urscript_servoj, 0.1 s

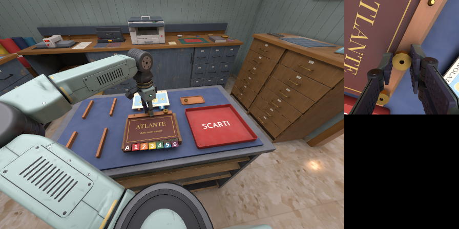R joints -63 113 81 109 66 90 -163, 671 31 953, 0 0 -100, 91 42 0, 24. Torso joints 618. Base. Camera 236 -13 1350, 70 -11 -71, -16 -99 0
servoj([-1.0999, 1.9673, 1.4124, 1.9069, 1.1443, 1.5787, -2.8476])
rq_move(204)
set_torso([0.618])
set_base([0.000, 0.000, 0.0000])

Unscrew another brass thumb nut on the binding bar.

servoj([-1.0985, 1.9681, 1.4125, 1.9077, 1.1437, 1.5779, -2.8476])
rq_move(172)
